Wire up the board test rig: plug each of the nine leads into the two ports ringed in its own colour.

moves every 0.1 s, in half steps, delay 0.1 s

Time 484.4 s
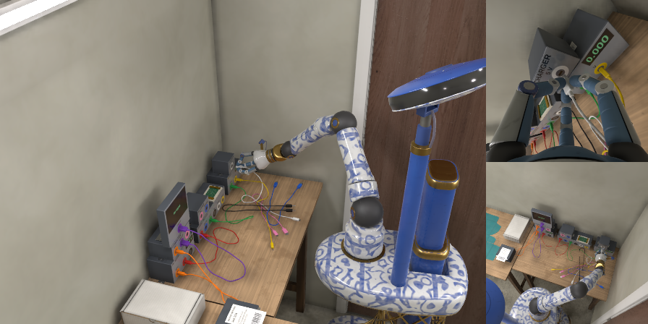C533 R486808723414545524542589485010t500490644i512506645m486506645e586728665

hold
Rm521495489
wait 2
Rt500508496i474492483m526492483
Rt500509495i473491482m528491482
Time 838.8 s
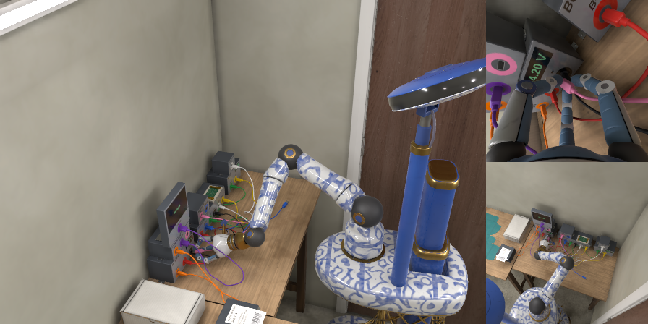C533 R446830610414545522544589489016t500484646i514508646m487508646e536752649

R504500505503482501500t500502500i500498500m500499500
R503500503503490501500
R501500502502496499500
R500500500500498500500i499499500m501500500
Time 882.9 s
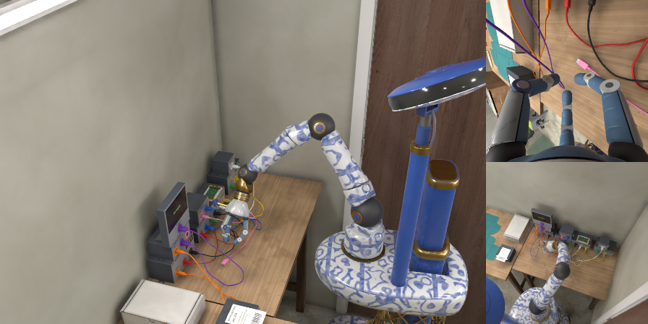C533 R477813607469579447556560557027t500479646i519511646m482511646e562716640

R506540492513492515500
R502534493507498508500
R501522496
R499512498
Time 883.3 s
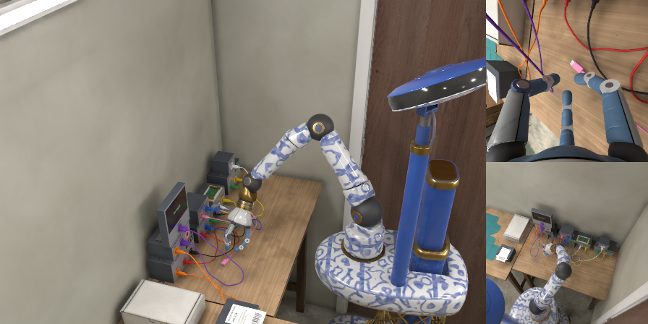C533 R477821606465580451546560565027t500479646i519511646m482511646e561718643

hold
R500500500
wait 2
R489516497
R477534493
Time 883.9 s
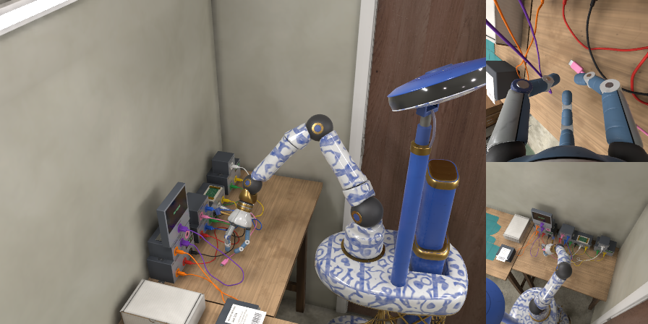C533 R477822606465580451546560565027t500479646i519511646m482511646e560719643

R470544491
R474540491
R483532493500500500500
R490524495
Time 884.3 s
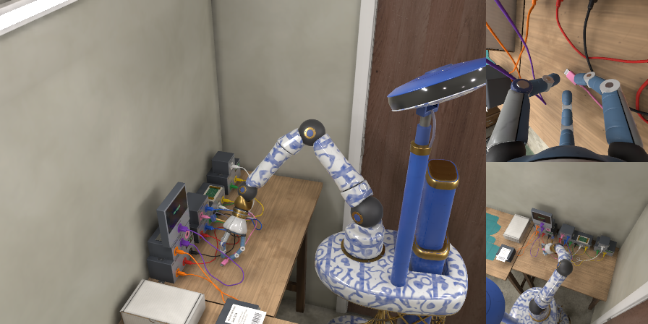C533 R472829604465580451546560565027t500479646i519511646m482511646e553725645

R496516495
R499512498
hold
hold
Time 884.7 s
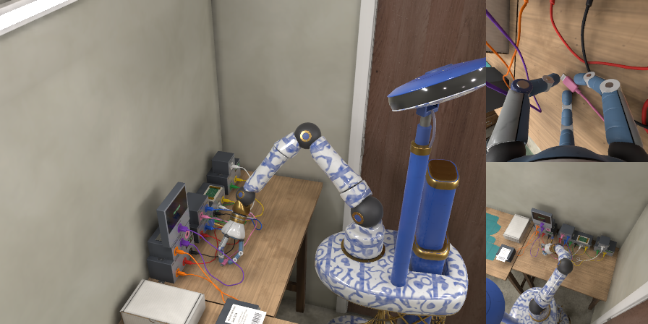C533 R471833603465580451546560565026t500479646i519510646m482510646e551728645

Ri500502501
hold
Rt500503500i499501501m502501501
R500502500498500501500t500501500i499501500m502501500
R500502500495500504500t500505498i495498498m506498498
R501502502493500504500t500505498i494498498m506498498
R503502501493500504500t500503499i496498499m504498499
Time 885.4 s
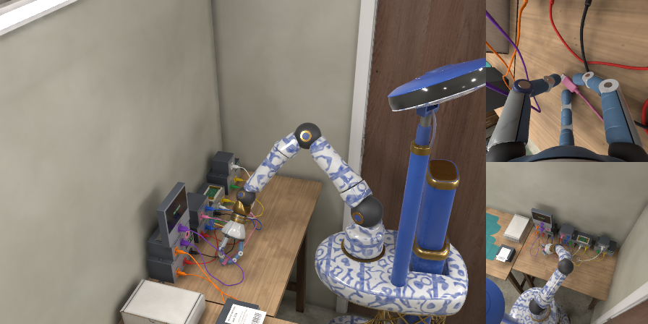C533 R471834603464579450545561564022t500481646i517509646m484509646e551729647

R503502501495500504500t500502500i496499499m503499499
R500502500497500503500t500501500i496499499m504499499
Rt500502500i496499499m504499499
R500502500498500501500i496499499
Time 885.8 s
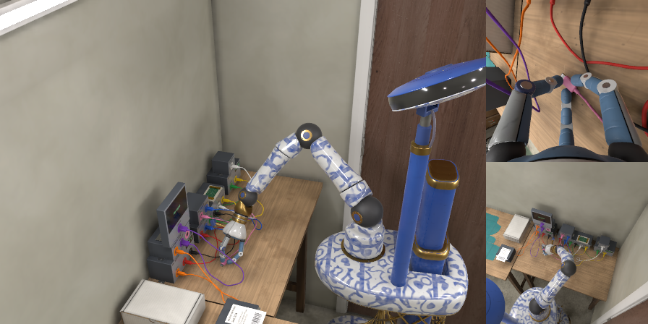C533 R471834604462576447544565562016t500485645i515507645m486507645e552731651

hold
Rt500501500i495499499m505499499
hold
Rt500501499m505499498
Rt500502499i495499498
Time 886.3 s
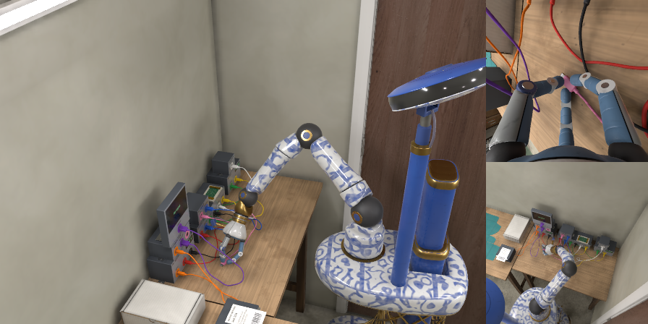C533 R471834604462575446544566562013t500487645i514506645m486506646e552732652

Rm506499498
Rt500501500
hold
hold
Ri494500498
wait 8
R500502500
hold
hold
R499498498
R500492500
R500486500
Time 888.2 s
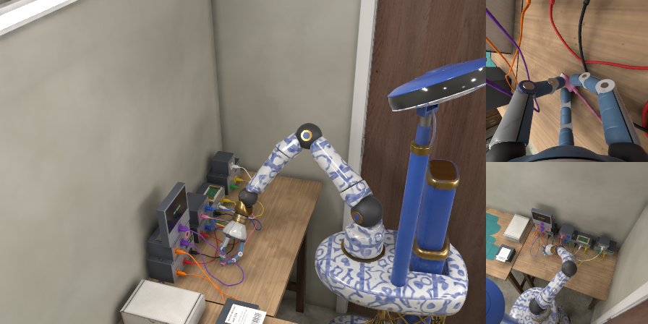C533 R471834604462575446544566562012t500488644i514505645m486505646e552732651

R501482502
R503480503
R504480505
R503482503
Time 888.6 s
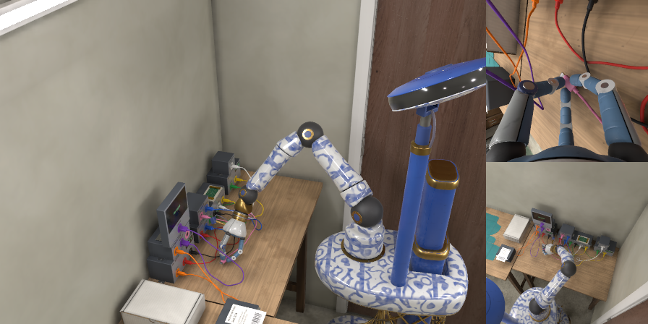C533 R471831604462576447543566562012t500488644i514506645m486505646e554729650

R501488502
R501494502
hold
hold
